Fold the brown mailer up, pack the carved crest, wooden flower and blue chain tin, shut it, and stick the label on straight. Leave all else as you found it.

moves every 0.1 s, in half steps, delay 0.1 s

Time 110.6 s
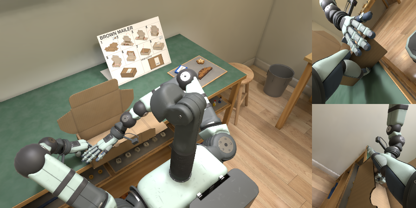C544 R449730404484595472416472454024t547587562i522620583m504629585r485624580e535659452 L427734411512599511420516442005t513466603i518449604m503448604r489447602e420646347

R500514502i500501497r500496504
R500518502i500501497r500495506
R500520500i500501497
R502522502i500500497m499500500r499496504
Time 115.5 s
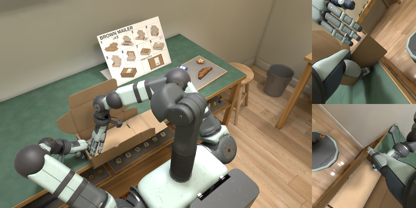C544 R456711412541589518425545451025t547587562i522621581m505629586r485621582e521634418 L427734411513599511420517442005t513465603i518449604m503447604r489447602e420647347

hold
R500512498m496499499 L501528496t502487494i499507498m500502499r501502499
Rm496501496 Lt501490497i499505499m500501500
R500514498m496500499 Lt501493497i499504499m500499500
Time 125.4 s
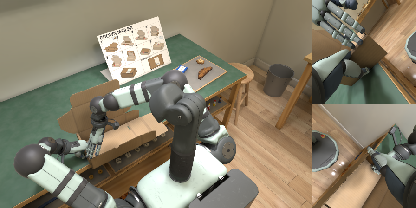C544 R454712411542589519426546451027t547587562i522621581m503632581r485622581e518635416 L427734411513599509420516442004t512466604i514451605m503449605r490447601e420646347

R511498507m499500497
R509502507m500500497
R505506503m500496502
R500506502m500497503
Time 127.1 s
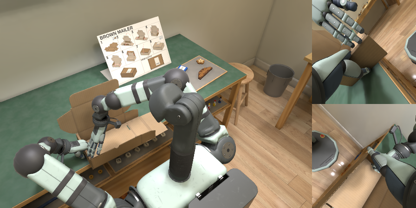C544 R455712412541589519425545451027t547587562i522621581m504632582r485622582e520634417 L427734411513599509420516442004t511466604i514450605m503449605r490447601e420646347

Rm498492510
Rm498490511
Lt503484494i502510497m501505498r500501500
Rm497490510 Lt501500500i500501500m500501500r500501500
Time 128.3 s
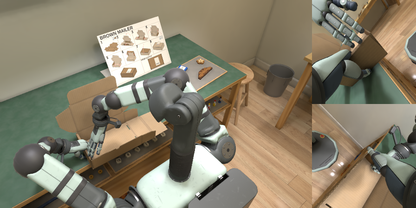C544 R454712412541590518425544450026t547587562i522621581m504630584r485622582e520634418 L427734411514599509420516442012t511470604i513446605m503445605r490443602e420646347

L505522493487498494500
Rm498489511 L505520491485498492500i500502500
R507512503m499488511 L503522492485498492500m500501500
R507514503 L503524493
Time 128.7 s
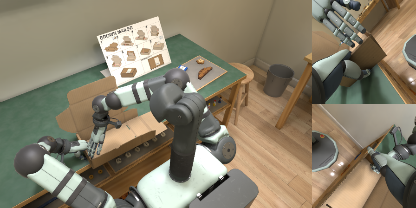C544 R455712412541589519425544451025t547587562i522621581m503629585r485622582e520634418 L428734410518598503421516440011t511471604i513447605m503446605r490443602e420647348

R507516503m499488511 L501526494
R509518505m500488512 L501528494r500499500
R509518505m500489511
Rm500488512
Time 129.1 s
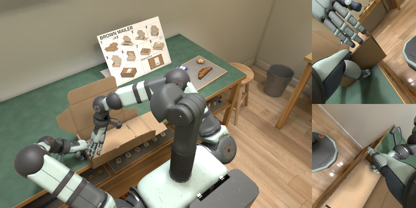C544 R455712412540590518425543451025t547587562i522621581m503629585r485622582e520634418 L428734410518598503421516440011t511471604i513448605m503447605r490443602e419648348

Rm499488512 L501528494
hold
hold
R513482508m499487512
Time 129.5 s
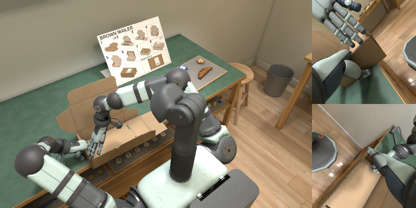C544 R455712412539590518424543451025t547587562i522621581m503630585r485622582e521634419 L428734410518598503422516440011t511471604i513448605m503447605r490442602e419648348

R525452519505502491500 Lr500501500
R546446538506504497500m500495505
R571460557504506501500m501506495 L503524492t500501500i500499500m500499500r501500500
R587478574503508506500m501510490 L503502490498500498500t500507500i501495500m500495500r500494500
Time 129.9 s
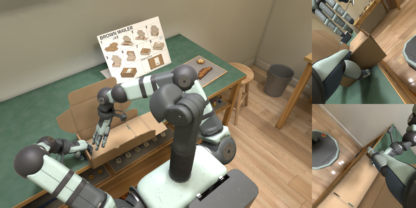C544 R462704417541589519424545453020t547587562i522621581m503619596r485622582e527630418 L428734410518598503421516440011t511471604i513448605m503447605r490443602e419648348

R596490581503508508500m501509491 L502474486508502501500t501511501i502492500m501491500r500489500
R601496583503506510500 L502442486514500502500t501514501i502489500m501490500r500488500
R601500583504504512500e600498534 L505414489512498502500i503492500r500491500
R599512587504502514500 L507400495508494501500r499497500
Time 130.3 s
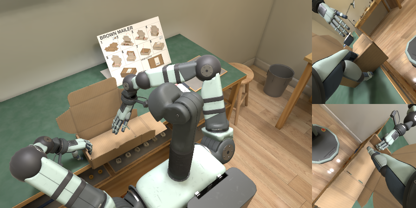C544 R481702435536591519419541458025t547587562i522621581m504629586r485622582e547625424 L427726408517598510421520441031t512482605i515439605m503438605r490432602e421644342

R594524592504498514500 L513406506502488500500t500495500i502502500m500502500r499502500
R590528594504496514500 L534436525500476500500t500492500i501507500m500507500r499507500
R585530597504496514500 L556470540498466500500t500493500i501510500m500510500r500510500
R567538602504496516500 L572506552498458500500t500494500i500504500m500505500r500511500
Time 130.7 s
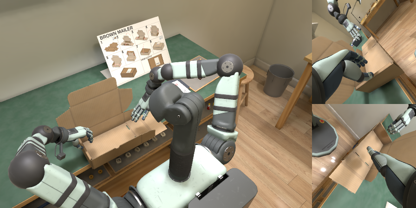C544 R501707455526594521416533458025t547587562i522621581m504629586r485622582e567628430 L432710411515598514430521432027t512480605i517440605m504440605r489434602e427635333

R546548611504494516500 L575534558498454500500t500496500i500504500m500505500r500511500
R527556617505492518500 L565562557498456502500t501496499m500501500
R511556618504494516500 L552578551497464505500t501487496i500508498m500505499
R494538598507502503500 L540584539498476502500t500499500i500502500m500502500r500501500
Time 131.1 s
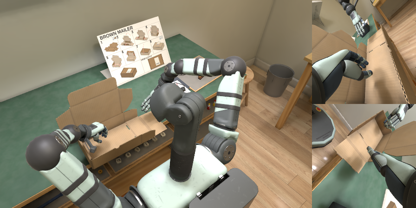C544 R509718479513596524414523454025t547587562i522621581m504629586r485622582e574636439 L446719424509598516454518413016t513474604i518446605m504445605r489446602e435630342

R480516576508512489500 L532580526500486500500t500495498i500503499m500502499r500501500
R462492546510522474500 L518566512500492500500t501490496i500506498m500504498
R451482521511526466500 L506548501t500504501i500499501m500499500
R443486494510522472500 L502526498m500499501
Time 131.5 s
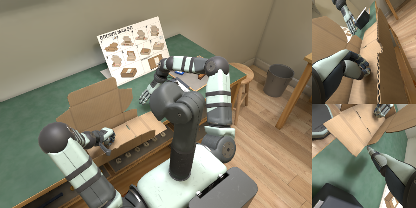C544 R504720494527592527413536465025t547587562i522621581m504629586r485622582e561640445 L452734429507599515463517409002t513465601i518452603m504449604r489447602e436636356

R440498476506514483500 Lt499512504i500495502
R438508464503508492500 Lt499514504i500495501m500498501
R445514453e465506495 L501512496t499516505i500495501
R483510440502500500500 Lt499518505
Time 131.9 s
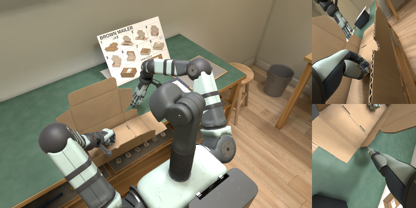C544 R492720489540587528415547475025t547587562i522621581m504629586r485622582e543639441 L452735429507598516463518409004t513464601i518448605m504448605r489447602e435637358

R524506430504498501500 Lt499519505i500499500
R538502428507498503500 Lt498521505i500501500
R528502425508496503500 Lt498523505
R509502420510496501500 Lt499524504
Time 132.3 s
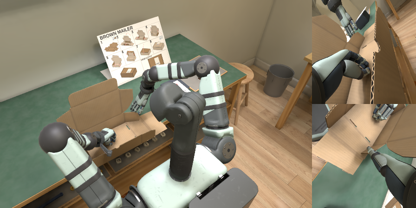C544 R496722475539587531415547476025t547587562i521621581m504629586r485622582e549635438 L452734430507598517463518409007t513466602i518447605m504447605r489447602e435637358

R492502414512496500500i502500500 Lt499525504
R476506415512496500500 Lt500526504
R465510422512496500500 Lt500527504
R453516442510496501500m500501499 Lt500528503
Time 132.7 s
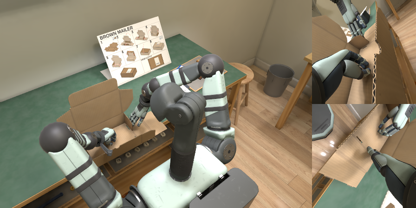C544 R493723458537584540415548478025t547587562i523621581m503628587r485622582e551629432 L453734430507598517463519409009t512468603i518447605m504447605r489447602e436637358

R446518463508496501500m500501498 Lt500529502
R446514488508496503500i499500500 Lt500529502
R450508503508498503500 Lt500530502
R467504509
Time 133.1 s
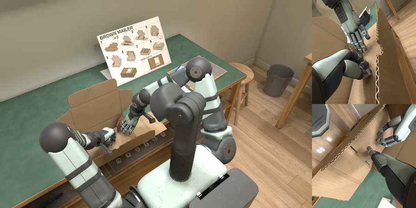C544 R483726452535581547415549479025t547587562i523621581m503629585r486621583e540629427 L453734430507598517463519409011t513471604i518447605m504447605r489447602e436637358

R489500506e493510507 Lt500530501
R528494498496500499500m500500501r499502498e530498514 Lt500530501
R562488497490502499500 Lt500530501
R574486522488504498500
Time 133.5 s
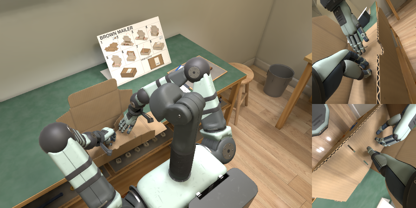C544 R484725453536581546415549479025t547587562i522621581m503630585r486622582e539630428 L452734430508598517463519409013t513472604i518447605m504447605r489447602e436637358

R569484547486504498500r499500500 Lt499529501
R581476545483502494500m500500499r500499501
R599470526479500491500m500501499 Lt499526501
R609476511476498489500m500500499 Lt499525501
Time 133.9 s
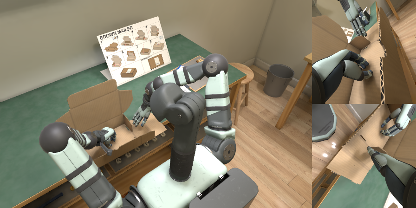C544 R501722460538585535416548475025t547587562i522621581m503629586r485622582e555629432 L453733430507598517463518409017t514476604i518447605m504447605r489447602e436637358

R611484502474498490500 Lt499524501
R602494481479496491500m500499501 Lt499523501
R589500457485496494500 Lt499522501
R569502432492498499500e587520490
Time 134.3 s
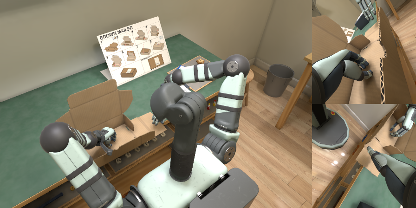C544 R524719458543588522420548465025t547587562i522621581m503629585r485622582e573629431 L453733430507598517463518409017t513476604i518447605m504447605r489447602e436637358

R551504416496500501500e604560523 Lt498521501
R520506416e572566540 Lt498521502
R487508425e516540538
R454508430e467514537 Lt499520502
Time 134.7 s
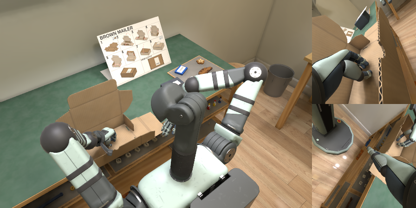C544 R533721442542589520420546463025t547587562i522621581m503629586r485622582e592638434 L453733430507598516463518409016t512475604i518447605m504447605r489447602e436637358

R436510434e439506539
R451508454e451504527 Lt499519502
R479502481e480504513
Re501502504 Lt498519502
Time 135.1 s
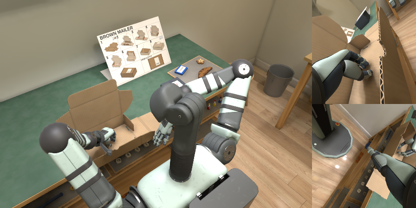C544 R523722431543588520420547463025t547587562i522621581m503629586r485622582e582640440 L452733430507598517463518409015t514474604i518447605m504447605r489447602e436637358

hold
Lt498518502
R498500498
R493500511
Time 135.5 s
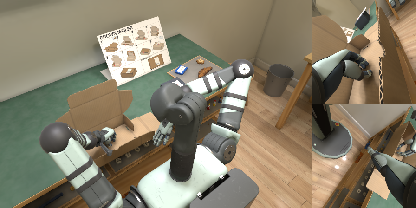C544 R523722431542588520420547463025t547587562i522621581m503629586r485622582e582640441 L453733430507598516463518409015t513474604i518447605m504447605r489447602e436637358

R481498539500496498500
R466494561497492496500 Lt498518502
R451490566495490493500
R438488557494488489500
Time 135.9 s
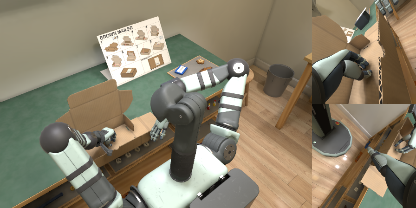C544 R518721440544588520422548459025t547587562i522621581m503629586r486622582e578640442 L453733430507598516463518409015t513474604i518447605m504447605r489447602e436637358

R420488550494486487500 Lt498517501
R411490539494484489500
R406496520494484489500r498501499
R415502496494486489500r498501499
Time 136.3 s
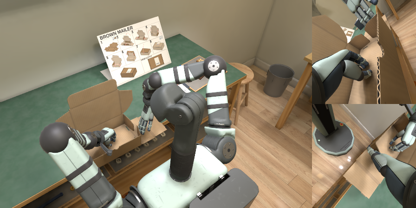C544 R502719450549584521432552449024t547587562i522621581m504628587r486621582e557637442 L453734430507598516463518409015t513474603i518447605m504447605r489447602e436637358

R432504475495488491500 Lt497516502
R451504467495488493500m500501499r500499500 Lt497516503
R473504465495490495500r501500500
R488502471497494496500i501501498
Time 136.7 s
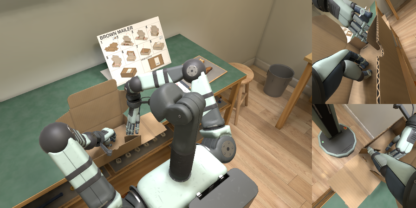C544 R489720445553582522441555441024t547587562i522619583m504629586r485621582e538638438 L452734430507598516463518409014t513473603i518447605m504447605r489447602e436636358

R497502480498496498500
R504500497500500500500i502502498
R514498526503506504500i502501499e520504515
R533494546505512509500i502501499
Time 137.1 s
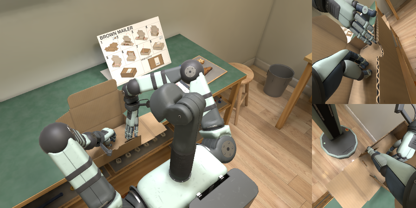C544 R489720443554581522442555440025t547587562i522621581m504629586r486622582e536638437 L452734429507598516463518409013t513473604i518447605m504447605r489447602e436636358

R563494542508516511500
R589496530507518517500
R608506519503518532500i499500500 Lt496517502
R611520512496516545500
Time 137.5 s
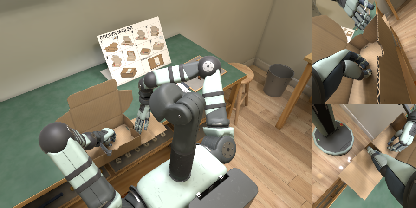C544 R503719451547586520429550450025t547587562i524621581m504629586r486622582e553638442 L452734430507598516463518409013t513473604i518447605m504447605r489447602e436636358

R599532502491516548500
R584538492486516546500
R563538485484512543500
R544536484485510535500 Lt498517502
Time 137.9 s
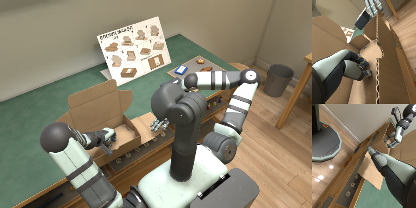C544 R522727450515598509412518456025t547587562i522621581m504629586r486622582e595654446 L453733430507598516463518409014t512474604i518447605m504447605r489447602e436636358

R536534483486510530500
R532534481486508530500
R531536479486508532500e548688451
R531538479484508533500e533666431
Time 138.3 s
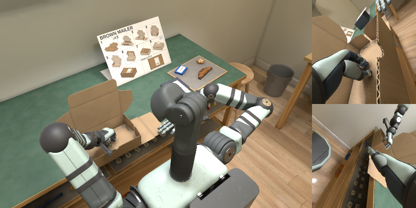C544 R529735446491600498408491461025t547587562i522621581m504629586r486622582e615687440 L453733430507598516463518409014t513474604i518447605m504447605r489447602e436637358

R529548480484510533500e528628413
R517564479487510534500e525590406
R506576485488508530500
R492576497492508525500 Lt498516502
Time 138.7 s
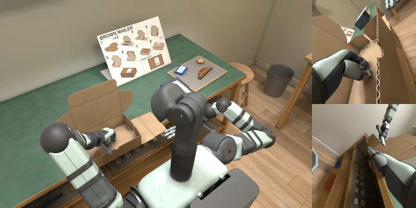C544 R534746442466593489412464470025t547587562i522621581m504629586r486622582e622716423 L453733430507598516463518409014t512474604i518447605m504447605r489447602e436637358

R479562511495506519500
R468534529497502510500
R460512544
R455500551500500500500e479468568
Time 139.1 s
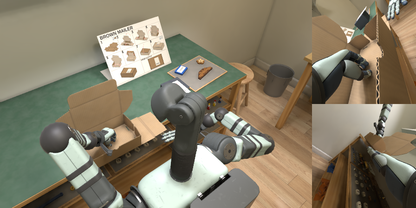C544 R529757445455588487416453474025t547587562i522621581m504629586r486622582e621722418 L453733430507598516463518409014t512473604i518447605m504447605r489447602e436637358

R462488544e487450563
R481464525e501444536 Lt498516502
R491444509500500502500e509444519
R483432508499496506500m500501499e504432526
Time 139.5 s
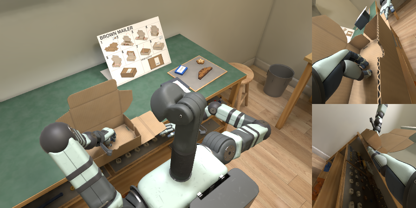C544 R523752453455588486416453474025t547587562i522621581m504629586r486622582e618712430 L453733430507598516463518409014t513474604i518447605m504447605r489447602e436637358

R466430515497490508500e488410544
R452430521495486511500e467370563
R444428520496482513500m499502497e441356567
R430426518496476515500e415382569
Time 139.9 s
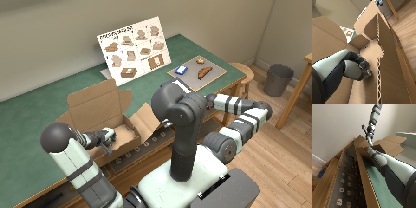C544 R516738457451585481421448469024t547587562i522621581m504627588r486622582e616692439 L453733430507598516463518409014t513474604i518447605m504447605r489447602e436637358

R417428510494472515500m499503495
R411430501494476513500m499502497
R423440495495482509500m499502497
R459470494m499500499 Lt498515502
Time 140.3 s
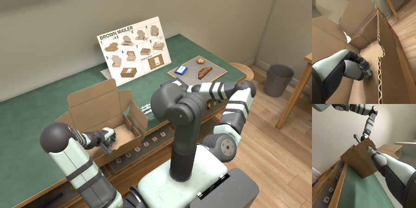C544 R499723458449580468432439458025t547587562i522621581m504629585r486622582e597674452 L453733430507598516463518409014t513474604i518447605m504447605r489447602e436637358

R486490498
Rm500500499
Rm500501500
hold
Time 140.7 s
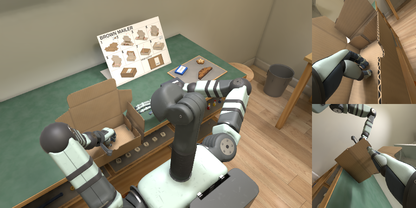C544 R495720458448579466434438457025t547587562i522621581m503628585r486622582e593673454 L453733430507598516463518409014t513474604i518447605m504447605r489447602e436637358

hold
R497500496
R495500497
Lt498515502
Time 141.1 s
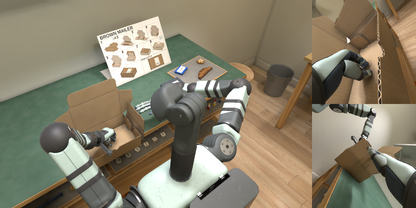C544 R495720457448579467434438457025t547587562i522621581m503629585r486622582e593673454 L453733430507598516463518409014t513473604i518447605m504447605r489447602e436637358

R498500498
hold
Rm500499501
Rt508495501i500499501
Rt523475512i498496504m500498502r500499501
Rt522446526i496492507m500490505r501498501
Rt499419533i496491507m500484505r503493505
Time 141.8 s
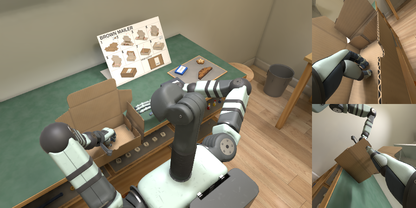C544 R495720457448579467434438457029t554583564i522620582m503629585r486622582e593673454 L453733430507598516463518409014t513473604i518447605m504447605r489447602e436637358

Rt460409522i497493505m500484503r504493504
Rt445428505
Rt456456493r501497501
Rt477480490
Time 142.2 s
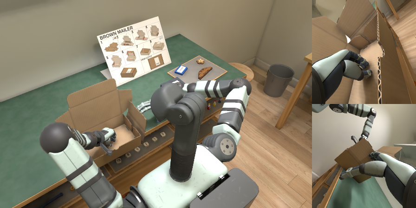C544 R495720457448579467434438457081t536489598i518611589m503611591r489614587e593673454 L453733430507598516463518409014t513473604i518447605m504447605r489447602e436637358

Rt495492493r500497501
Rt497498497i500499501m500499501r500496502
R493482497502498500500t498503503i500496504m500496504r500494504
R487460494502496498500t498504503i500497502m500499501r500494505
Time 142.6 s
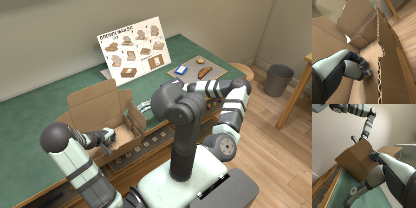C544 R495720457448579467434438457081t515469589i518610590m503610590r489611588e593673454 L453733430507598516463518409014t513473604i518447605m504447605r489447602e436637358

R471456484503496495500t499510507i500494504m500497502r500495504
R458470472503500495500t500516509i500491504m500495502r500496503
R450484465503500495500t500518510i499490505m500494503 Lt498514502
R453492466501500496500t500519509i499490505m500494503r500498502
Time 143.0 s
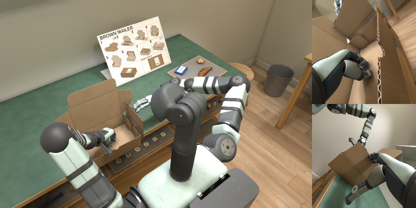C544 R490713454450580467433441455081t513478596i518603594m503606593r489605593e590668454 L453733430507598516463518409014t513473604i518447605m504447605r489447602e436637358

R460500471503500495500t500514505i500493503r500498502
R468506476505500493500t501514503i500493503m500495502r500497503
R473510482505500491500t501510502i500494503m500495503r500496503
R478514485505500491500t501511501i500493503m500494504r500495503
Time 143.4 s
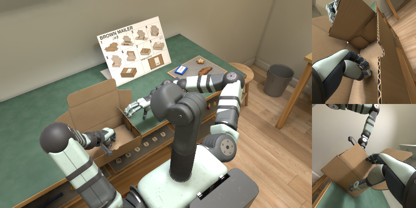C544 R482713448454583469431444453081t513498604i517593599m503600596r489602595e583664456 L453733430507598516463518409014t513473604i518447605m504447605r489447602e436637358

R480514487505500491500i500494503m500494504r500495503
R482514486507500491500t500509500i500492503m500493504r500495503
R482514486505500493500i500493503m500493503r500494503
R482512488503500493500t500514500i500485505m500488505r500493503
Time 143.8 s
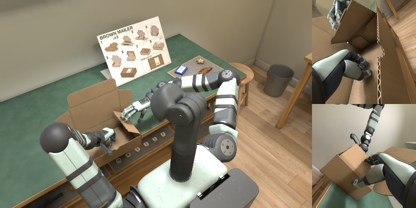C544 R478715446458587472428450451069t514509606i517587602m503593600r490597599e578661456 L453733430507598516463518409014t513473604i518447605m504447605r489447602e436637358

R484510490503500495500t500515500i500482505m500483504r500491503
R487508492505500495500t500517498i500480503m500484503r500490502
R489510493508500487500t500512496i500483499m500487500r500489501
R491510493513500478500t500507497i500489498m500494499r500489500e471472492
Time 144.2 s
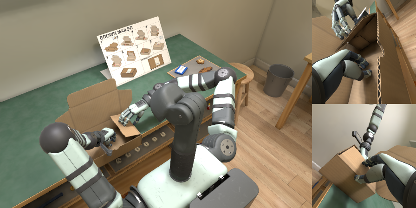C544 R475717444461589475427454450041t514522606i517574607m503577605r490587602e574660456 L453733430507598516463518409014t513473604i518447605m504447605r489447602e436637358

R489516492515500478500t500510495i500485496m500487498r500489500
R487522492513500480500t500508497m500487499r500489500
R489528492513500480500t500507498i501490499r500489500
R489530492513500480500t500506499r500490500
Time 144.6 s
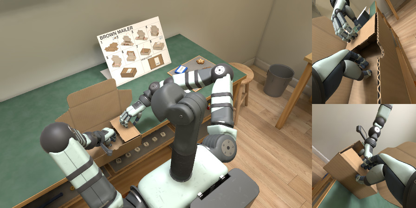C544 R475719444474595483421469447027t513523603i517561605m503563604r490573602e569654454 L453733430507598516463518409014t512474604i518447605m504447605r489447602e436637358

R489532492513500478500t500504499i500498500m500500501r500494500
R489536492515500476500t500501500i500502500m500502501r500496500
R491536495515500478500t500496501i500506501m500504501r500499500
R496530499515500480500t500500501i500502501m500501501r500499500 Lt499514502
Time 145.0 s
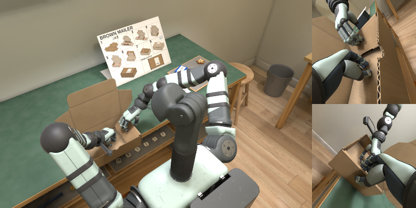C544 R474725443490599493418488445028t512518604i517558604m503560605r490564602e560648451 L453733430507598516463518409014t512473604i518447605m504447605r489447602e436637358

R502522500512500482500t501510499i500495500m500498500r500496500
R505514503510500484500t502520495i500487497m500494499r500492500
R507510505t503530489i500482494m500491497
R507506505500500500500t503529488i500482494m500491497
